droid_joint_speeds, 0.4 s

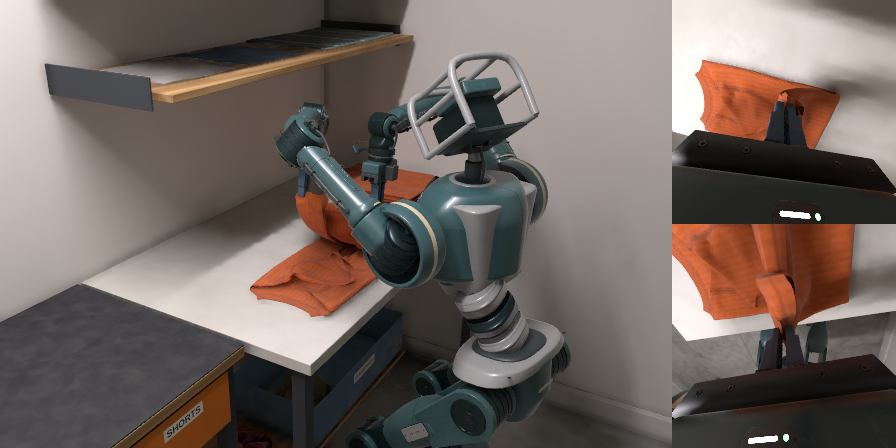R joints 132 20 -100 113 -49 74 71, 302 6 987, -4 13 -99, 25 -96 -13, 7. L joints 125 9 -117 69 -57 91 66, 516 63 988, 3 14 -99, 26 -96 -13, 3. Torso joints 256. Base. Camera -717 1181 1595, 65 -65 -39, -71 -71 1

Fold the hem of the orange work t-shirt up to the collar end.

[0.00, 0.00, 0.00, 0.00, 0.00, 0.00, 0.00, 0.95, 0.01, -0.01, 0.00, 0.01, -0.01, 0.00, 0.01, 0.95, 0.000, -0.008, 0.031, 0.000]
